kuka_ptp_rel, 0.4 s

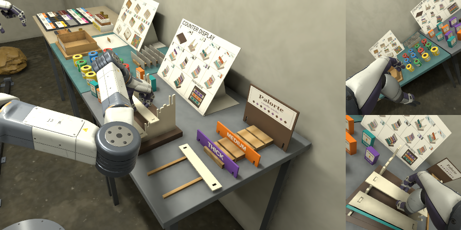R joints 58 61 -58 120 44 -89 70, 535 -289 105, -1 1 -100, 94 -33 -1, 29, tips 15 24 124, 24 68 126, 6 68 125, -10 43 56, -22 42 51. L joints 97 92 -76 114 97 -62 2, 483 395 273, 16 -7 -98, -91 37 -18, 76, tips 15 -1 125, 24 -92 125, 6 -92 125, -10 -40 66, -21 -39 59. Torso joints 652. Base. Camera -48 -876 664, 65 48 -59, 60 -80 0

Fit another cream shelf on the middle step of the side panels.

R: PTP_REL {A1 -0.08, A2 0.09, A3 0.01, A4 0.03, A5 -0.02, A6 0.08, A7 -0.01}
R: GRIP(14.6)
R: SET_thumb({thumb_x -1.5, thumb_y -12.6, thumb_z 3.7})
R: SET_index({index_x 1.0, index_y 7.3, index_z 1.3})
R: SET_middle({middle_x 0.6, middle_y 6.3, middle_z 1.9})
L: GRIP(75.9)
